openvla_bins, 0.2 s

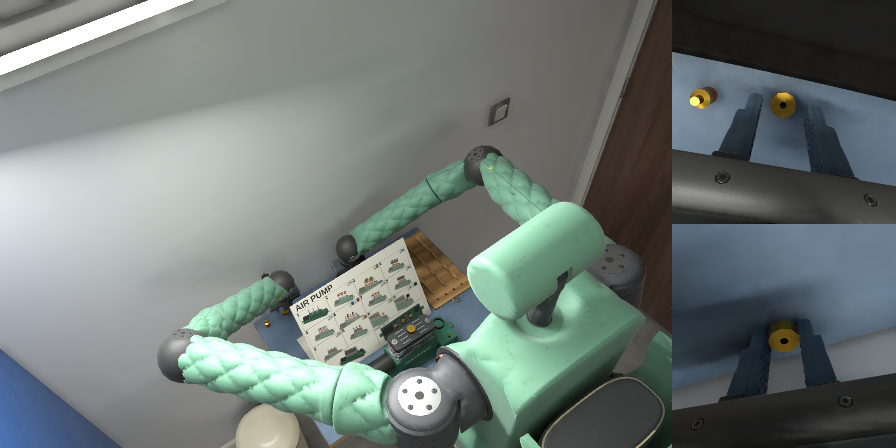R 45 180 1963, 1 48 88, -90 39 -20, 25. L -180 278 1866, -4 44 89, 84 -47 27, 38. Base. Camera 1636, -10 -64 -76

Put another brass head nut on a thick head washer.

128 128 128 128 128 128 47 128 128 128 128 128 128 87 128 128 128
